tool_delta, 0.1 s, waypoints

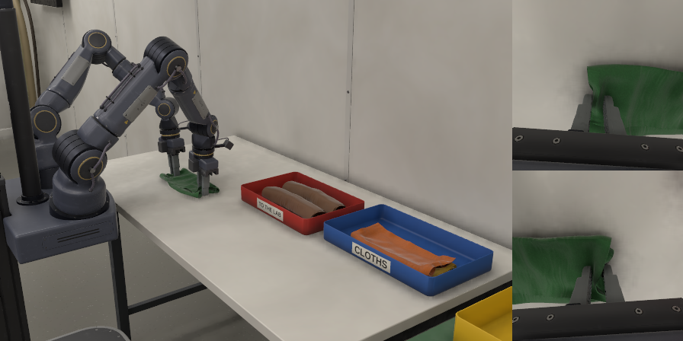R -182 690 1806, -6 99 10, 55 12 -83, 16. L -295 690 1988, 7 99 -10, 55 -12 -83, 16. Base. Camera 1504, -1 33 94, 100 2 0

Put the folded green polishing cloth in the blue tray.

R500495502501500500497 L499502502499500500497 B500500500
